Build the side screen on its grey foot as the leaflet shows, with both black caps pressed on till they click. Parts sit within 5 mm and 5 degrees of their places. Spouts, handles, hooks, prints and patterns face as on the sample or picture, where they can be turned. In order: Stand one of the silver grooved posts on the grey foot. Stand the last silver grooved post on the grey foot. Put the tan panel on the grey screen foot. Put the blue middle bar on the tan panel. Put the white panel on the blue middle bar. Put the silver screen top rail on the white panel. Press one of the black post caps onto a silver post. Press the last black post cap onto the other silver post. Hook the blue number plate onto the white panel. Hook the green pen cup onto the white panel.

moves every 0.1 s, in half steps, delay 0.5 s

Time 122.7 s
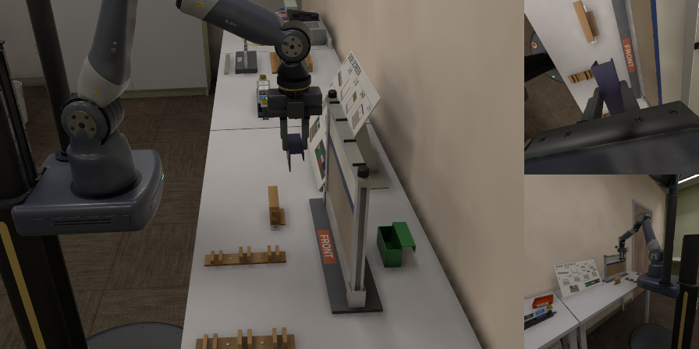C529 R516632512501600500600499503031e442533523

R555502457
R537514477
R517512494
hold
R498498500
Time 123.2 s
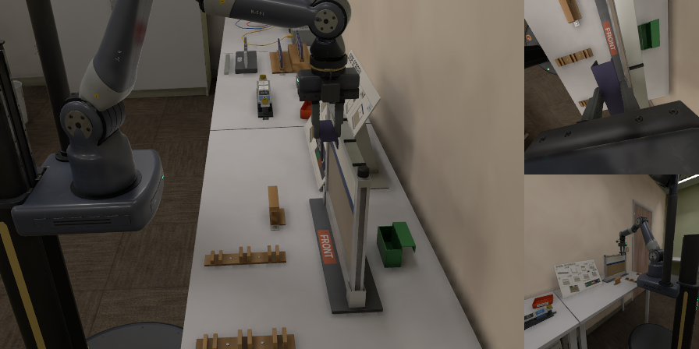C529 R531617491501600500600499503031e452539515

hold
R498500500
R504506500
R508512501
R508516501
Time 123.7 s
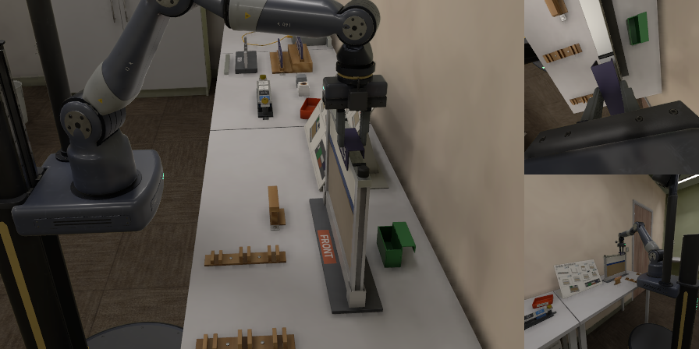C529 R540619485501600500600499503031e460546511

R504516500
R500516500
R498518500
R498516500
R498512498
